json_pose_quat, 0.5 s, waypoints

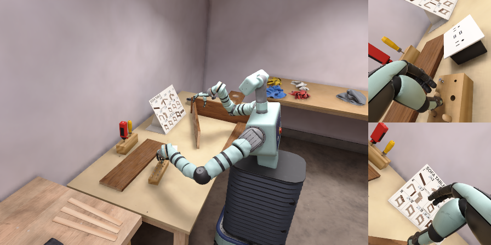R 542 -218 1015, 26 0 -97, 97 0 26, 72, tips 12 -3 104, 18 82 105, 3 82 105. L 616 241 778, 12 -9 -99, -79 59 -16, 18, tips 13 -24 105, 18 -54 105, 4 -55 105. Base. Camera -24 1430 1787, 33 -81 -47, -92 -40 4
{"right": {"position": [0.542, -0.218, 1.015], "rotation": [0.093, 0.702, 0.700, 0.093], "gripper": 0.072, "thumb": [0.012, -0.003, 0.104], "index": [0.018, 0.082, 0.105], "middle": [0.003, 0.082, 0.105]}, "left": {"position": [0.616, 0.241, 0.778], "rotation": [0.035, -0.447, 0.891, -0.070], "gripper": 0.018, "thumb": [0.013, -0.024, 0.105], "index": [0.018, -0.054, 0.105], "middle": [0.004, -0.055, 0.105]}, "base": [0.000, 0.000, 0.000]}

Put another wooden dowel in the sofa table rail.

{"right": {"middle": [0.004, 0.082, 0.105]}, "left": {"position": [0.616, 0.241, 0.769], "thumb": [0.013, -0.024, 0.104]}}
